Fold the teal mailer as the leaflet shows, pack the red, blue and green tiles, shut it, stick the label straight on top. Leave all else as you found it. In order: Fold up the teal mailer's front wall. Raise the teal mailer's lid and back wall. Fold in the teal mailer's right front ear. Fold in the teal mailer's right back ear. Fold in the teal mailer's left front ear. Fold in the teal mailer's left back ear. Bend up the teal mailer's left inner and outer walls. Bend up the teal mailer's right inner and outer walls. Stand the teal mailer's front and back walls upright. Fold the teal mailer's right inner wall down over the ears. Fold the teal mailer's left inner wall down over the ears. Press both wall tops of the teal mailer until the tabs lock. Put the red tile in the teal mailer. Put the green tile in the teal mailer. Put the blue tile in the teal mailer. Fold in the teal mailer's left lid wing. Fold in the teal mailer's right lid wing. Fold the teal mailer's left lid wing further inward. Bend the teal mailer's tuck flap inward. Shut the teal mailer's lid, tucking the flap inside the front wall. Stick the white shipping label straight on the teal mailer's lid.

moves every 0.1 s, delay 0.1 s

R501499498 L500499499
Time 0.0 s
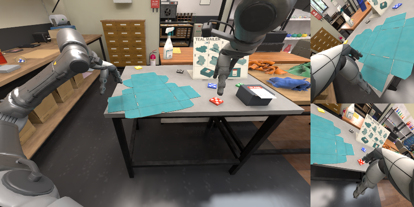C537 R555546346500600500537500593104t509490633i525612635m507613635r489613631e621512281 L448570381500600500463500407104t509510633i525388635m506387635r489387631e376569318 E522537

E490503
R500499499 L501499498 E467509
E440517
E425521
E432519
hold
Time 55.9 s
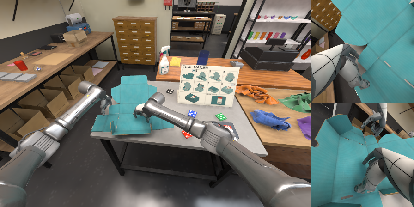C542 R477660388500600501410499544053t511503633i516597635m507547580r489543572e563604317 L417651401500597477483477404051t511494634i515402635m507453580r489456572e394604304 E503542

Rt501506501 L524483480504514502500i501502500
Ri501494501 L530487485503513501500
Rt501506501 L534493491503509500500
Rt501506501 L536498497503504499500i502501500
Rt501507501i501495501 L537505504503501498500
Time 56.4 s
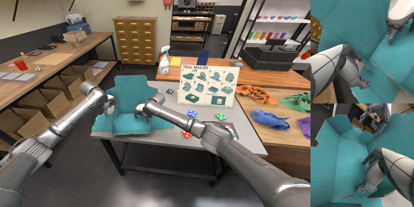C542 R478660388500600501410499544051t511504634i516595635m507547580r489543572e563604317 L429644393493599485465484408049t511494634i515405635m507453580r489456572e389606298 E503542

Ri501496501 L535512509503501498500
Rt501507501 L528518513503501498500i501498500
Rt501507501 L521519514504500498500
Ri500496500 L512513509
L504504503499500501500i500498500
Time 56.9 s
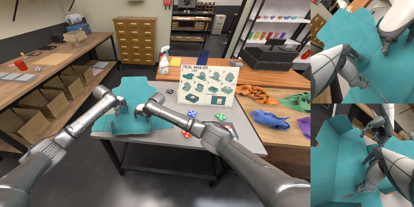C542 R477660388499600501410499545051t511504634i517596636m507547580r489543572e563604317 L443650398497599490464490407049t511494634i517405635m507453580r489456572e398611301 E503542

L499491501488500505500i500498500
L496480501477500509500
R504515498t501508501i500497500 L492470499475500510500
L487467495480500508500i499499500
Rt501508500 L479468492492500504500
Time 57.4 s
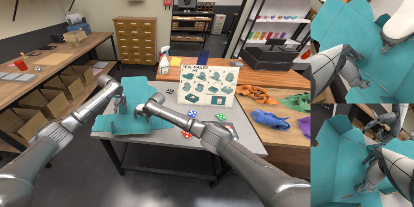C542 R477660388500600501410499544051t511504634i516596636m507547580r489543572e562604317 L441643397486592464466461414050t511494634i517403635m507453580r489456572e403601313 E503542

Rt501508500 L474471491503500499500i499500500
Ri500497500 L474471490512500495500i500501500
L479471492516500493500
Rt501509501 L488481495512500495500
hold
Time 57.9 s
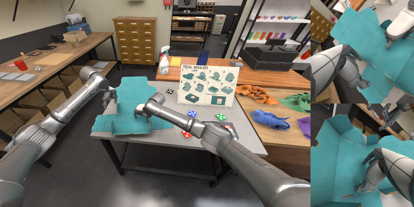C542 R478660388500600501410499544051t511504633i516596635m507547580r489543572e563604317 L430628393491597477465475410050t511494634i516403635m507453580r489456572e392598308 E503542

L501499501
Ri500497501 L502500501
hold
hold
Rt502509501 L493504492504489499500t501498500i500502500
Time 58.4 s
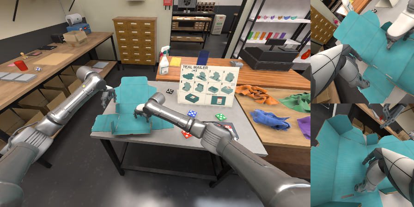C542 R477660388500600501410499544051t511505634i516596636m507547580r489543572e563604317 L429627393491597478465477409050t511494634i516403635m507453580r489456572e389599305 E503542

Ri500498500 L485508483508478499500t501494496i500506496
L481511478509473499500t502491493i500509493
L480513480508472499500t503490490i500510490
Rt502510501 L477518485504471498500t502491492i500509492
L473523490500471498500t502490495i500509495
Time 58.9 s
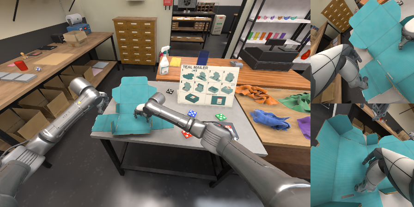C542 R478660388500600501410499544051t511505634i516596636m507547580r489543572e563604317 L421632385500599489503489401033t514483625i516415627m507453580r489456572e385608292 E503542

L469527494496470498500i501510498
L467529496494470498500t501495499i501503499
L466530498494471498500t500497500i500504500
L466530498494471499500t500497500i500502500
L468529497494472499500t499502502i501507499m500500499r500500499
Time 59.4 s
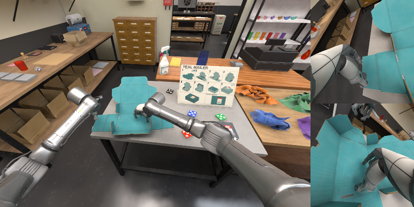C542 R477660388500600501410499544051t511505634i516596636m507547580r489543572e563604317 L405646382512598485552481417020t516475622i517424623m507453580r489456572e387616286 E503542

L472525498495476499500t500501500i500501500m499500500
L484515499497485500500t500497499i500502499m499500500
L494505500t501497499i500498501m500500501
Ri500498500 Lr500500501
L501501500500500500500
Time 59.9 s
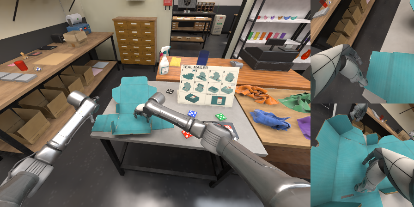C542 R478660388500600501410499544051t511505634i516596635m507547580r489543572e563604317 L395654380518597484573476436016t516472622i518427623m506453580r489456571e391618286 E503542

L501502500
L501507500
L502513500
Rt502511501 L503517500
L503517500
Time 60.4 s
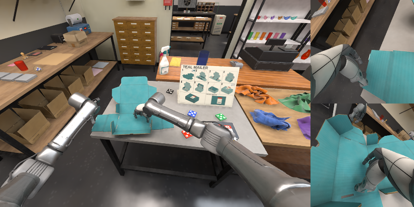C542 R478660388500600501410500544051t511505634i516597635m507547580r489543572e563604317 L396658380518597484573476436017t516472622i518426624m507453580r489456572e391619286 E503542

L505511501
L507505501
Ri499498500 L509501501
L509499501
L507495501
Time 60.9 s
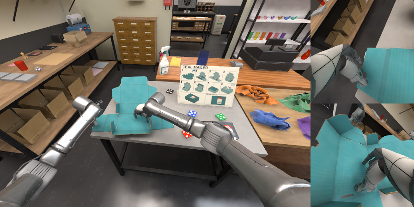C542 R478660388500600501410500544051t511505634i516597635m507547580r489543572e563604317 L398662380518597484573476436017t516472622i518426624m507453580r489456572e394621285 E503542

L504491500
L503487500i500501499
L503484501
L504482501i500502499
Rt502511500 L505481501i500502499
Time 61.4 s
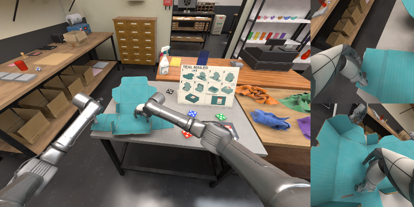C542 R478660388500600501410500544051t511505634i516597635m507547580r489543572e563604317 L400657381518597484573476436017t516472622i517425624m507453580r489456572e394620286 E503542

Ri500498501 L506481501i500502499
L506480501i500503499e497493507
L508478501
L508479501
L506487501i500502500
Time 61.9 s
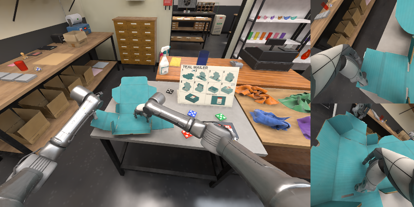C542 R478660388500600501410499544050t511505634i516597636m507547580r489543572e563604317 L403645381518597485573476436017t516472622i517426623m507453580r489456572e393618290 E503542

L503495501
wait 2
Ri500498500
Rt502510501
hold
L501501500
Ri500498500
hold
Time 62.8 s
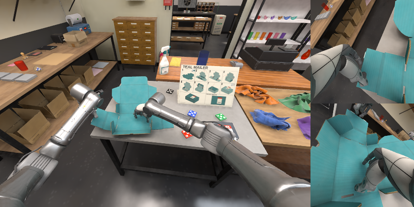C542 R478660388500600501410499544051t511505634i516597636m507547580r489543572e563604317 L404643381518597484573476436016t516472622i517426624m507453580r489456572e393617291 E503542

hold
Rt501509502i499500500 L495507500
Rt501508502i499501500 L489514500
L486520500499500499500i500501499
L488522501498500498500
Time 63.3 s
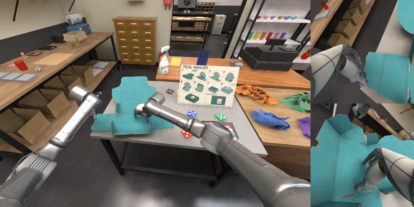C542 R477660388500600501410500544050t511505635i516597635m507547580r489543572e562604317 L401647381519597484573475436016t516472622i518427623m507453580r489456572e393617290 E503542

Rt501507500i500502500 L490526503497500497500i500499500
Rt501506500 L492527505496500496500
Ri500503500 L497523504496500495500
L503515503497500496500
Rt501505500i500503500 L510507503498500497500
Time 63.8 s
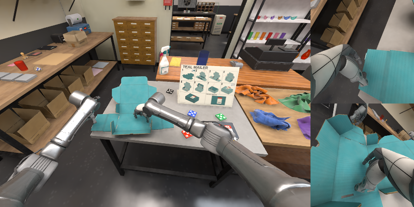C542 R478660388500600501410500544050t511505634i516597636m507547580r489543572e563604317 L398659382526594478570466438016t516472622i518427623m507453580r489456572e393618290 E503542

Ri500504499 L515500502498501498500
Rt501504500 L515492502498502498500
L516485502497502497500
Ri501503500 L517473502496503496500i501508499
Rt501506501 L521463502497505495500i502512498e500488515
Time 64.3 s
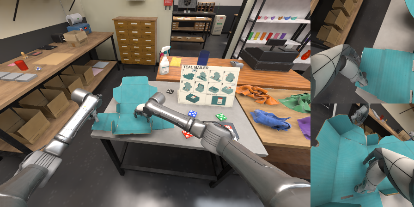C542 R478660389500600501410500544054t511503633i515598635m507547580r489543572e564604317 L403656382529592473568460439022t516472622i516416625m507453580r489456572e397617293 E503542

L528460502501506497500i502516497e500491510
L534464500506507499500i503518497
Rt501508501 L535469499511505501500i502510498
Ri500500501 L536474499513503500500
Rt501508502 L539482500513499495500i500503499
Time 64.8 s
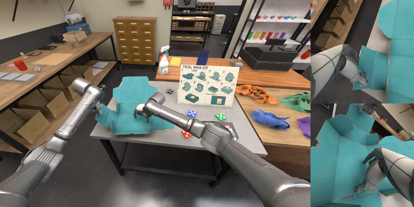C542 R478660388500600501410500545055t511503633i516601635m507547580r489543572e563604317 L417638383529594480562466430014t516472622i519431623m507453580r489456572e397615296 E503542

Ri500499501 L542489501513496490500i500501500
Rt501507501 L543497501513493488500i499499500
Rt501512500i501492500m500500499r500500498 L543503502514492487500i499498500
Rt501524499i501478500m500500497r500500497 L538510501516491488500i499497501
Rt503539496i503464497m500500496r500500497 L529513500516492491500i499497501
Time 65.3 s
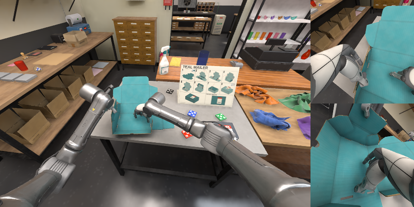C542 R478660388500600501410499544055t511502634i516600636m507547580r489543571e563604317 L436634384543590504564473428015t516473622i518431622m507453580r489456572e407626290 E503542

Rt502538496i502466497r500500497 L509508500504499497500i499497501
Rt501527498i502479498m500500497r500500497 L486499501490506504500i499498501
Rt500512500i500506501m500500497r500500497 L464495502483509510500t500498500e472471527
Rt498489500i498530502m500499504r500500504 L451495501482510514500
Rt498486500i498531501m500500506 L448499500483509514500t500499500
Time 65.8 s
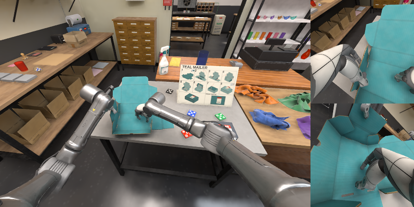C542 R478660388501600500410500545030t512513634i518571634m507547574r489543566e562604317 L433634384541591500563472428017t516472622i517426624m507453580r489456572e406626290 E503542

Rt498486499i498534500 L453501500485508512500
Rt498488499i498532498 L461494499490504507500t500501500
R504514497t498489499i499519497 L468481499495502503500
R506504496i500498500 L477467499502505505500
R506492496i501490502 L485458500506511509500
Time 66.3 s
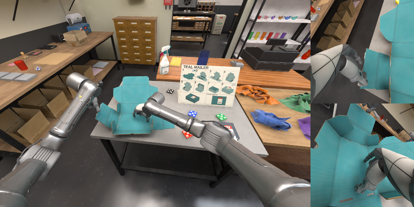C542 R477660388500600501410500544058t511504633i516609633m507547581r489543571e563604317 L413632382527594479561467428016t516472622i517426624m507453580r489456572e395613296 E503542

R505481497 L491454499508515512500
R502474498t500502500i500495501 L494456498509515512500
R501482498t501506501 L496473498506510508500
R499492498t501507501i500499500
L501500500
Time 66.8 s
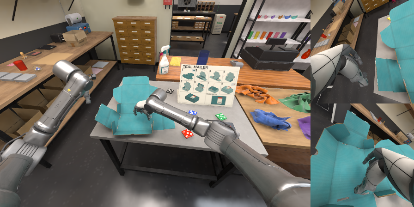C542 R478652387498600501411498545057t510500634i516599635m507547581r489543571e566603317 L406612382506599488547486413017t516473622i517426624m507453580r489456572e386604296 E503542

hold
hold
hold
L501499497
L501498496
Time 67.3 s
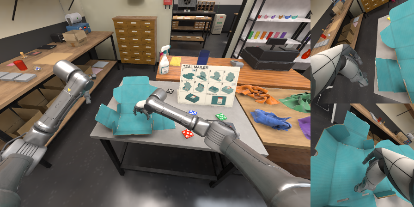C542 R478652387498600501411497545054t511503634i516599635m507547581r489543571e567603316 L407612382507599487547486413017t516473622i517426624m507453580r489456572e386604296 E503542

hold
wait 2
Lt499502502i500494501m500499502
Lt496517509i499477503m499493516r499499508
Lt493537509i500454498m497462538r498484534
Lt492553498i504444490m499424535r497441548
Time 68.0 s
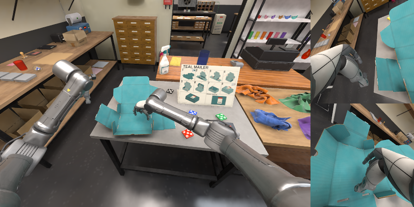C542 R478652387498600501411497545054t511503634i516599635m507547581r489543571e567603316 L407612382507599487547486413025t515477626i517419625m507452585r489456573e386604296 E503542

Lt493550484i507460489m501419516r500414531
Lt496532483i508476488r501419503
Lm502477493
Li502495496m500489494r501481490
Lm500493496
